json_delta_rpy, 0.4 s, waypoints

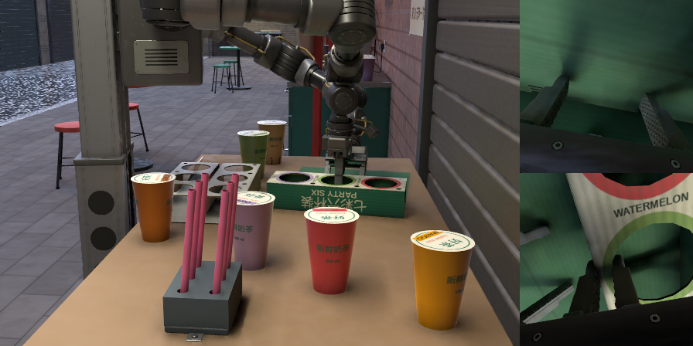R 474 -30 62, 1 3 -100, -34 -94 -4, 15. L 500 44 18, -22 -61 -76, 94 -34 0, 80. Base. Camera 144 -1583 469, 8 97 -24, 100 -8 0

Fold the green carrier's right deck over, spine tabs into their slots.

{"right": {"position": {"x": 1.0, "y": -1.0, "z": -8.9}, "rotation": {"roll": 0.0, "pitch": -0.2, "yaw": -0.1}, "grip": 0.09}, "left": {"position": {"x": -1.2, "y": 0.2, "z": -8.0}, "rotation": {"roll": 0.5, "pitch": -0.3, "yaw": 0.0}}}
